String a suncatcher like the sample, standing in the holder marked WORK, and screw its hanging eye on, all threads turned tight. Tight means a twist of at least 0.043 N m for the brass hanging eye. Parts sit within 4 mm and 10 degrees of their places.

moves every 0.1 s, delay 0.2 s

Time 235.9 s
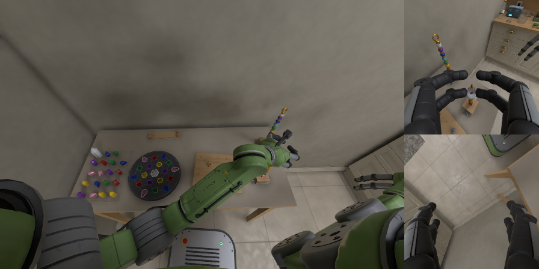C555 R660651289500600500418500557126t518426647i518574647m482574647r482426647e590602259 L573627325571553547555500417012t518514631i518486630m482485631r482515631e466619258

L510500507
L508500505
L504502503m500506498
L501503501r500494497
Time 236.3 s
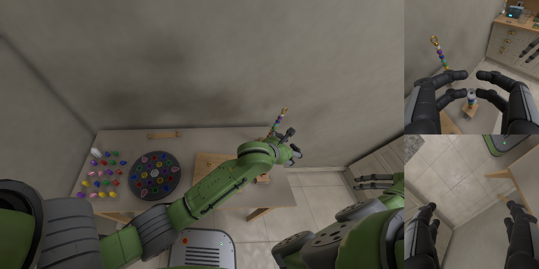C555 R660651289500600500418500557126t518426647i518574647m482574647r482426647e590602259 L576628327571553547555500416012t518514631i518486630m482485631r482515631e469619260

L499504500
L499506499
L499509499
L499510499m500506497
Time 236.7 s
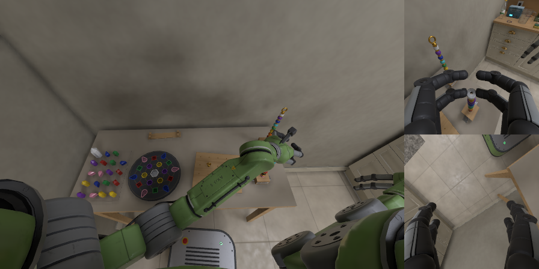C555 R660651289500600500418500557126t518426647i518574647m482574647r482426647e590602259 L578630329571553547555500417012t518514631i518486630m482486631r482515631e470619261

L499509499
L499508498
L499505498
Lr500493496
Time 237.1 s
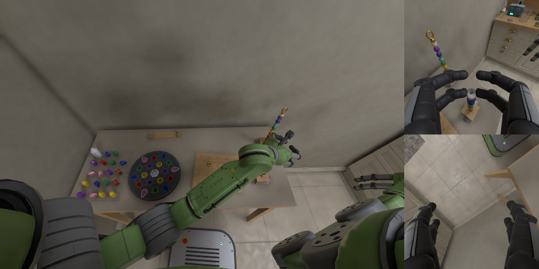C555 R660651289500600500418500557126t518426647i518574647m482574647r482426647e590602259 L578634329571553547555500417012t518514631i518486630m482486631r482515631e469620261

hold
hold
hold
Lt500506500i500494500m500500498r500500497
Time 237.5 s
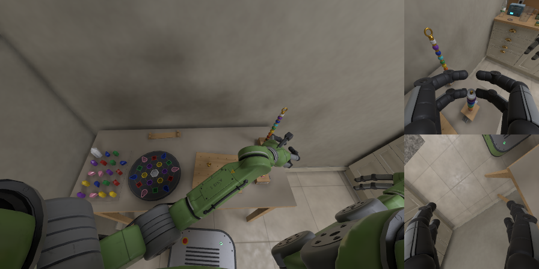C555 R660651289500600500418500557126t518426647i518574647m482574647r482426647e590602259 L578635328571553547555500416012t518514631i518486630m482486631r482514631e469621261

Lt500510500i500490500m500494498r500506497
Lm500492498r500507497
Lm500491499r500508499
Lm500494501r500506502
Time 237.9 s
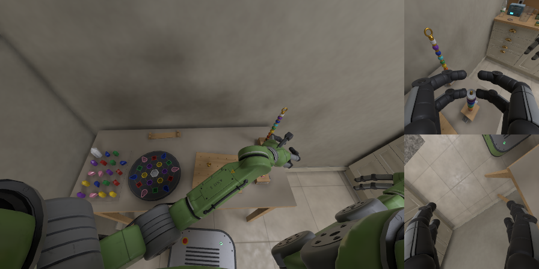C555 R660651289500600500418500557126t518426647i518574647m482574647r482426647e590602259 L578635328571553547555500416025t518521631i518480630m482483629r482517628e469621261

Lm500497502r500504503
hold
hold
L494498496
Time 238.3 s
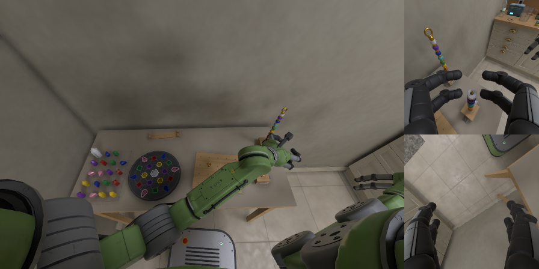C555 R660651289500600500418500557126t518426647i518574647m482574647r482426647e590602259 L578635328571553547555500416032t518524631i518476630m482476630r482524630e469621261

L486497491
L478497487500502500500
L472498485500504500500
L468506491500507500500
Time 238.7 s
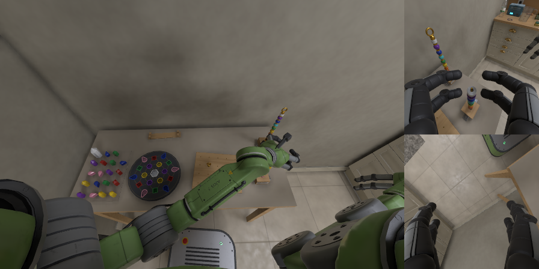C555 R660651289500600500418500557126t518426647i518574647m482574647r482426647e589602259 L575635327571553547555500417032t518524631i518476630m482476631r482525630e467621259

L465518501500512500500
L464526508500516500500
L465527511500518500500
L467527512500519500500
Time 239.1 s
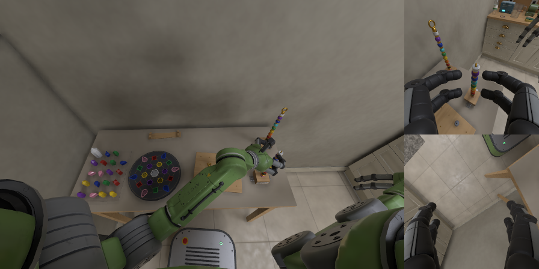C555 R660651289500600500418500557126t518426647i518574647m482574647r482426647e590602260 L561640324577553536542500409032t518524631i518476630m482476631r482524630e454624253

L468527511500519500500
L468526511501518500500
L467525510501518500500
L467526510500519500500
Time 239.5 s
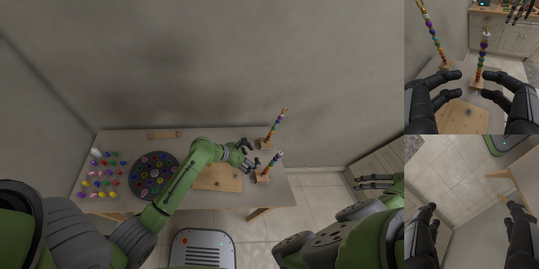C555 R660651289500600500418500557126t518426647i518574647m482574647r482426647e590602259 L547651329584553513516500401032t518524631i518476630m482476631r482524630e453627256

L467526511500519500500
L467526511500518500500
L467527511500518501500
L467527511500518501500
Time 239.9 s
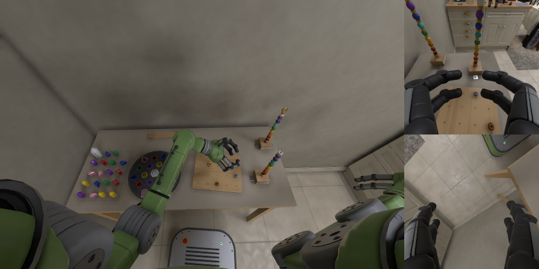C555 R660651289500600500418500557126t518426647i518574647m482574647r482426647e590602259 L533663333585552490488501401032t518524631i518476630m482476631r482524631e455628268

L466527511500518501500
L469527509500517501500
L475526507500514501500
L483524505500509501500
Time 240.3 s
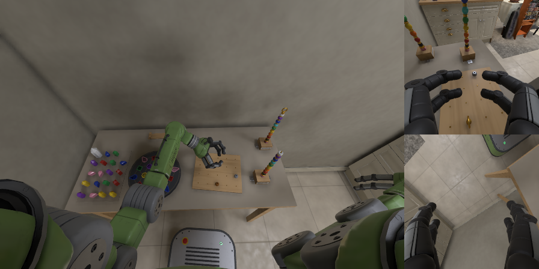C555 R660651289500600500418500557126t518426647i518574647m482574647r482426647e590602259 L520674337580552470465501406032t518524631i518476630m482476631r482524630e455626281

L492521502
L497514499
L499506498
L499500499501500501500
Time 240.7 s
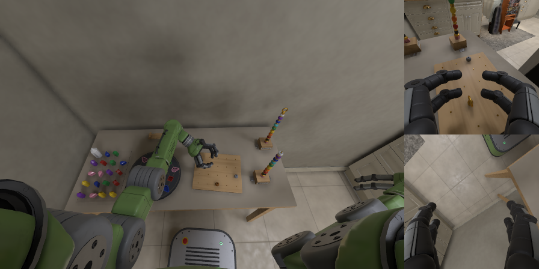C555 R660651288500600500418500557126t518426647i518574647m482574647r482426647e590602258 L513685339575552459452500412032t518524631i518476630m482476631r482524630e455625293

hold
hold
L498509501
L497519503
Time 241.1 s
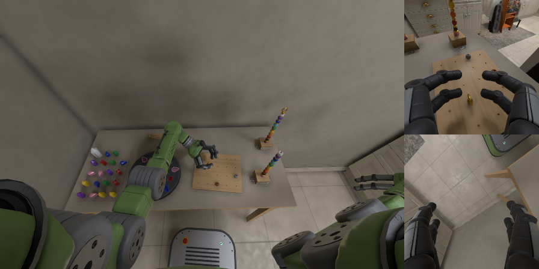C555 R660651289500600500418500557126t518426647i518574647m482574647r482426647e590602259 L513686340574553459452500413032t518524631i518476630m482476631r482524631e456625294

L498523502
L499523500
L499518499
L499511499
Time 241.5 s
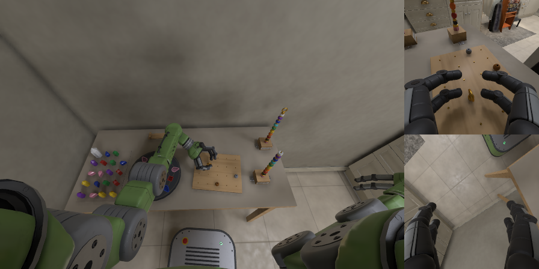C555 R660651289500600500418500557126t518426647i518574647m482574647r482426647e590602259 L512694340574553459451500413032t518524631i518476630m482476631r482524630e456626298

L499505499
hold
hold
Lt500496500i500503500m500503500r500497500
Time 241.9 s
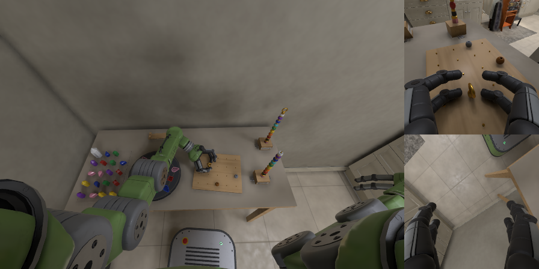C555 R660651288500600500418500557126t518426647i518574647m482574647r482426647e590602259 L512699340574553459452500413032t518524631i518476630m482476630r482524630e456626300

Lt500490500i500508500m500508500r500492500
Lt500487500i500512500m500512500r500488500
Lt500493500i500508500m500508500r500491500
Lt500501499i500502499m500503499r500498499
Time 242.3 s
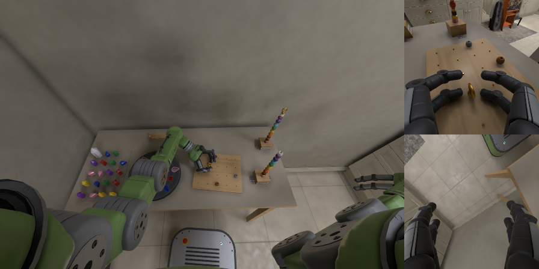C555 R660651289500600500418500557126t518426647i518574647m482574647r482426647e590602259 L512699341574553459452500412026t518521631i518479630m482478630r482522630e456626300

Lt500500498i500505497m500505497r500495497
Lt500497497i500507496m500507496r500494496
hold
Lt500496499i500505498m500507498r500494498
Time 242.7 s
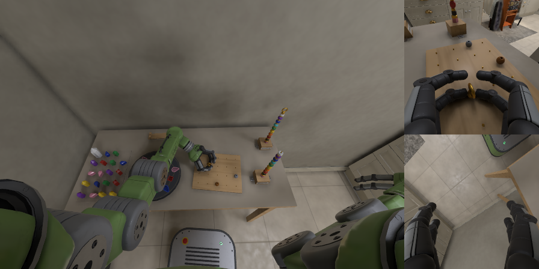C555 R660651289500600500418500557126t518426647i518574647m482574647r482426647e590602259 L512699340574553459452500412011t518514629i518487629m482486629r482514629e456626300

Lr500494498
hold
Li500501500m500506497
hold
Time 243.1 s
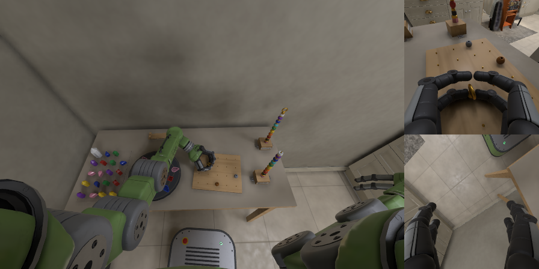C555 R660651288500600500418500557126t518426647i518574647m482574647r482426647e590602259 L512699340574553459452500412001t518510628i518493627m482488629r482513629e456626300

hold
L499491499
L499481499
L502470498i500499500m500505497
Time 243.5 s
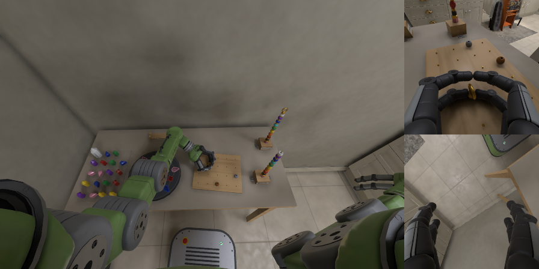C555 R660651288500600500418500557126t518426647i518574647m482574647r482426647e590602259 L512698340574553459452500412000t518509628i518494627m482488629r482513629e456626299

L507462497499499500500t500501500i500499501
L516458495499496500500m500505498r500495498e503499478
L525457493500492499500
L531458491500490499500r500494498
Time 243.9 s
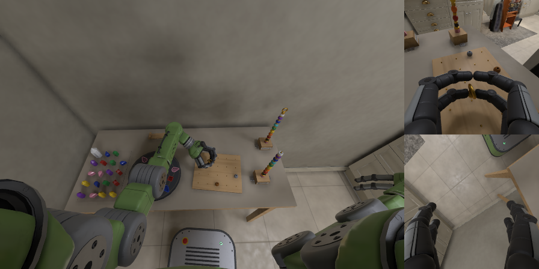C555 R660651288500600500418500557126t518426647i518574647m482574647r482426647e590602259 L515685340574554461453500412001t518510628i518493627m482488629r482513629e456625291

L534460491499490499500
L535461492499490499500t500499500m500506497
L535461492500490499500
L534461491500491499500
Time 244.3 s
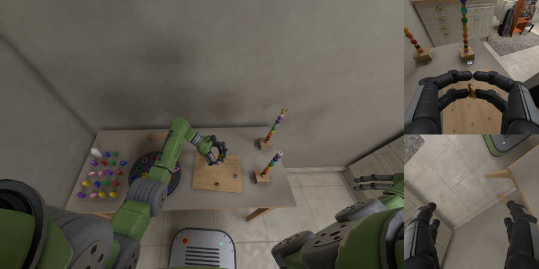C555 R660651289500600500418500557126t518426647i518574647m482574647r482426647e590602259 L527670338579554470465500406001t518510628i518493627m482488630r482513630e458626282

L534461491500491499500m500505497r500495497
L534460492500490499500t500501500
L534461492500490499500
L534461491500490499500m500505498r500495498
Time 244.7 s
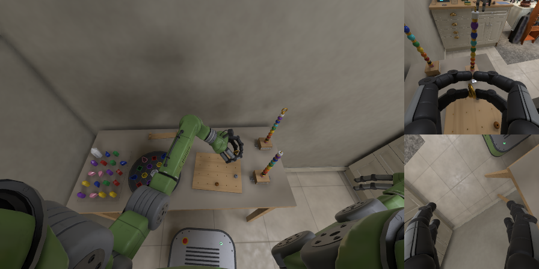C555 R660651289500600500418500557126t518426647i518574647m482574647r482426647e590602259 L544651334583554484481500402000t518509628i518493627m482488629r482513630e461623274

L533461491500490499500
L533462491500490499500m500506497r500495497
L532465492500491499500t500499500r500494497
L528476494501493499500i500501499
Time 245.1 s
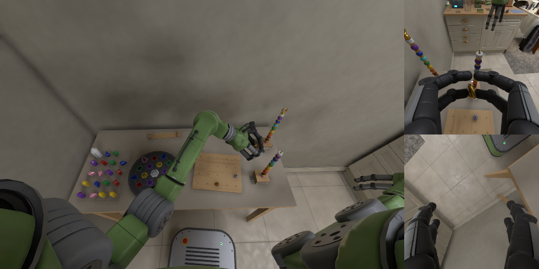C555 R660651289500600500418500557126t518426647i518574647m482574647r482426647e590602259 L558636332584554495494500400001t518510628i518493627m482488630r482513630e464620272

L523490495501495500500
L515501497
L507507498
Li500499500m500505497
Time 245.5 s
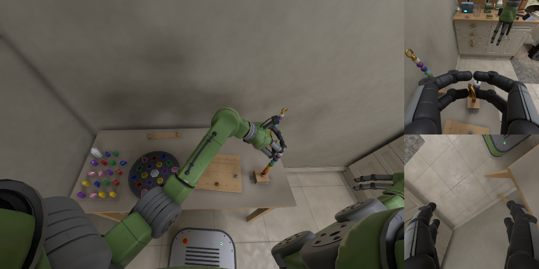C555 R660651289500600500418500557126t518426647i518574647m482574647r482426647e590602259 L571626329584554505505500400000t518509628i518494627m482488629r482513629e470617272

L499501499
Lt500501500
Lm500505498r500495498
L500499498500501500500
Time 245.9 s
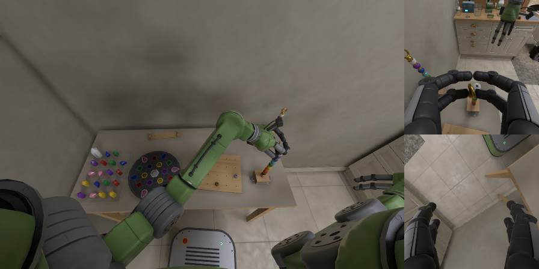C555 R660651289500600500418500557126t518426647i518574647m482574647r482426647e590602259 L573628329584553505505500400000t518509628i518493627m482488629r482513629e470618271

L503499497500507500500t500499500i500501500m500506497r500494497
L506500495499513500500
L508500494499516500500
L508500494500517501500
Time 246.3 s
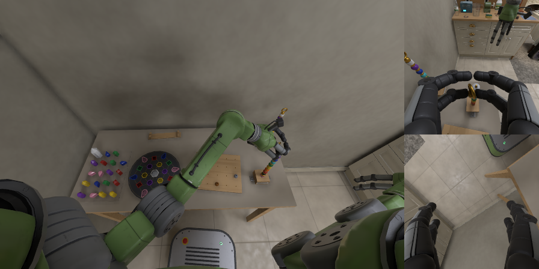C555 R660651289500600500418500557126t518426647i518574647m482574647r482426647e590602259 L574628328584553499498500400001t518510628i518493627m482488629r482513629e472616275

L507500494500517501500
L505501494500516500500t500501500
L503501495500510500500r500495497
L502502497i500499501m500505498r500495498
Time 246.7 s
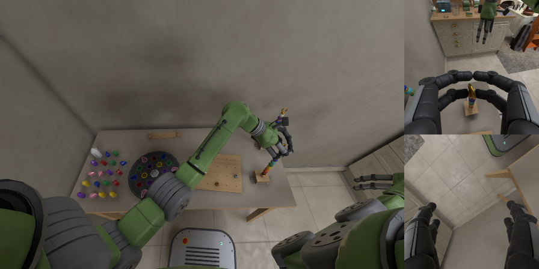C555 R660651289500600500418500557126t518426647i518574647m482574647r482426647e589602259 L578629325581554477473499404000t518509628i518494627m482488629r482513629e478612283

L500503498
L499503498500500500500
L499503499
L499503499
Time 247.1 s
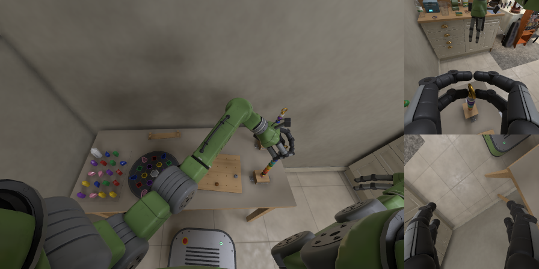C555 R660651289500600500418500557126t518426647i518574647m482574647r482426647e589602259 L579630324579554473468499405001t518510628i518493627m482488629r482513629e479611284

L499502499i500500499
L499502499
Lm500506497
Li500501500r500494497
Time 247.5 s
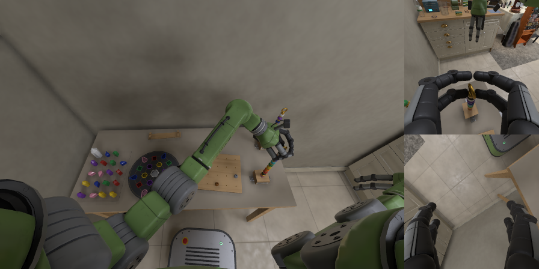C555 R660651289500600500418500557126t518426647i518574647m482574647r482426647e589602259 L579632324579554472468499405001t518510628i518493627m482487629r482513629e479612284

Lt500499500
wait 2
L498500498
Lt500501500
Li500499500m500505498r500495498
hold
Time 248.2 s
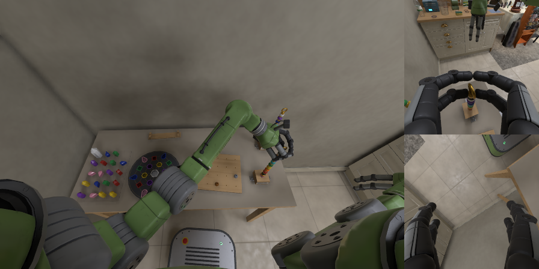C555 R660651289500600500418500557126t518426647i518574647m482574647r482426647e589602259 L579632324579554473468499405000t518509628i518494627m482488629r482513629e479612283

hold
L499498499
L499496499t500499500i500501500m500506497r500494497
L499496499
hold
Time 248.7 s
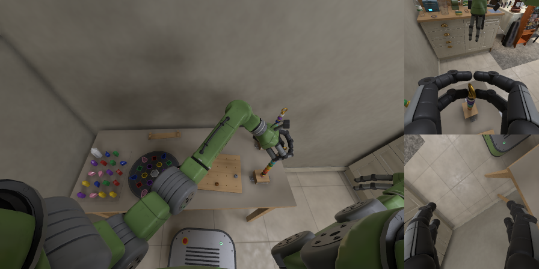C555 R660651289500600500418500557126t518426647i518574647m482574647r482426647e589602259 L579632324579554472468499405001t518510628i518493627m482488629r482513629e479612283

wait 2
Lt500501500i500499500m500505497r500495497
L499497499
L499496499m500505498r500495498
hold
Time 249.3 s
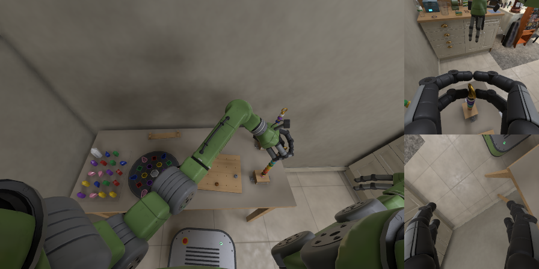C555 R660651289500600500418500557126t518426647i518574647m482574647r482426647e589602259 L579631324579554472468499405000t518510628i518494627m482488629r482513629e479612283

L498497498m500506497r500494497
Lt500499500i500501500
hold
hold
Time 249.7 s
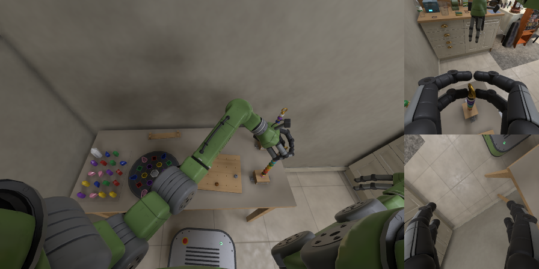C555 R660651289500600500418500557126t518426647i518574647m482574647r482426647e589602259 L579630324579554472468499405001t518510628i518493627m482487630r482513630e479611283

L499501499
L499502499
L498502499t500501500i500499500m500505497r500495497
L498501499
hold
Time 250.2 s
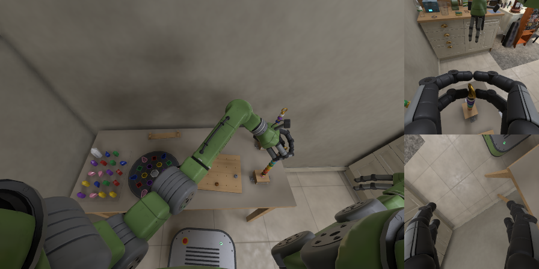C555 R660651289500600500418500557126t518426647i518574647m482574647r482426647e589602259 L579631324579554472468499405000t518509628i518494627m482487630r482513630e479612283

Lm500505498r500495498
Lt500502501i500497502m500502499r500498499
Lt500505502i500492503m500498500r500502500
Lt500508502i500489503m500494501r500505501
Li500491502m500494501r500505501
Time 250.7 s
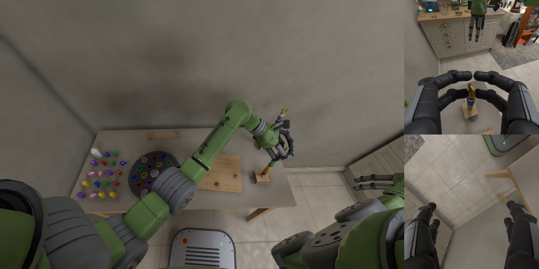C555 R660651289500600500418500557126t518426647i518574647m482574647r482426647e589602259 L579631324579554472468499405003t518511629i518492628m482487630r482513630e479612283

Lt500504501r500504501
hold
hold
hold
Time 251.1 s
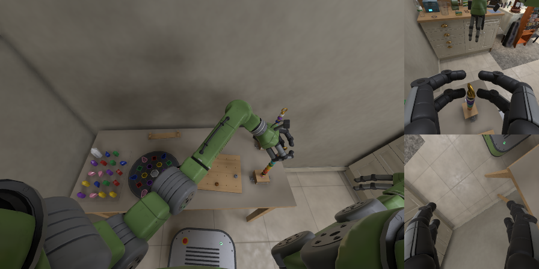C555 R660651289500600500418500557126t518426647i518574647m482574647r482426647e590602259 L579631324579554472468499405021t518519631i518482630m482481631r482518631e479612283

L499500499500497503500
L500500500499494507500
L501499500498491510500
L501500500498490512500
L500500500498489513500
